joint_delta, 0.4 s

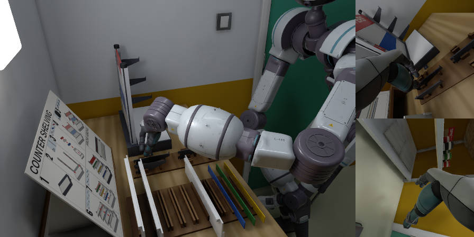R joints 50 0 -123 67 9 -109 109, 234 -2 364, -10 -67 -73, 98 -18 3, 119, tips 21 -14 152, 30 130 154, 6 130 154. L joints 89 43 -61 85 92 -61 -57, 837 161 937, 28 -3 -96, -11 99 -6, 9, tips 22 -43 154, 33 -73 155, 9 -73 154. Torso joints 453. Base. Camera 838 1021 1534, -13 -87 -48, -99 16 -3

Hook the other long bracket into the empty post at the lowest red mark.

Rt500500500i500500500m500500500 L492493495492490502497501t500500500i500500500m500500500
